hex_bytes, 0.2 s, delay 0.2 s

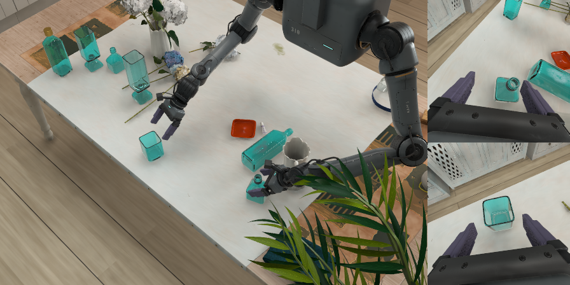R -299 1492 1328, -60 72 -35, -51 0 86, 94. L 81 1481 1040, -65 67 35, 47 0 88, 94. Camera 1621, -4 77 64, 100 5 0

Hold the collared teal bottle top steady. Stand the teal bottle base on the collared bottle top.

8107FC87B81D8007E10007A182D82677A88F87F000
